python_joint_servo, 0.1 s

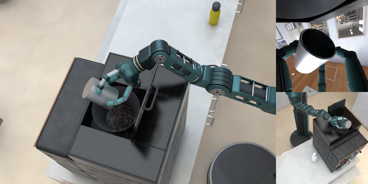R joints -52 106 28 22 -77 -73, 386 650 789, -31 95 -8, -69 -17 70, 73, tips 0 -73 151, 26 15 152, -27 16 152. Torso joints 811. Camera -115 652 1828, 40 -10 -91, -44 -89 -10
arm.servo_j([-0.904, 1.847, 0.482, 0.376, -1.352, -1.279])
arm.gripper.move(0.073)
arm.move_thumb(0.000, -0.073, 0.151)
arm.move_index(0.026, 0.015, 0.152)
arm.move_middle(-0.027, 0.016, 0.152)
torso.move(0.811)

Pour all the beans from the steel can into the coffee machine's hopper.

arm.servo_j([-0.877, 1.850, 0.483, 0.385, -1.376, -1.207])
arm.gripper.move(0.058)
arm.move_thumb(0.000, -0.045, 0.152)
arm.move_index(0.008, 0.005, 0.145)
arm.move_middle(-0.012, 0.007, 0.146)
